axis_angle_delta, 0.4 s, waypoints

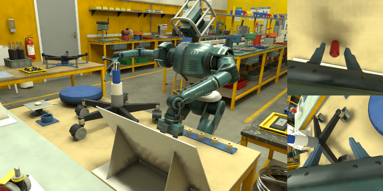R 435 -394 213, 73 34 -59, -7 -82 -57, 71. L 639 262 34, 25 0 -97, -1 100 0, 51. Base. Camera 1350 791 556, -70 -65 -30, -69 73 1

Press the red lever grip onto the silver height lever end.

left position: 0.2 -0.1 -0.9; rotation: 0.16 -0.95 -0.28 0.1
base: 0.0 0.0 0.0
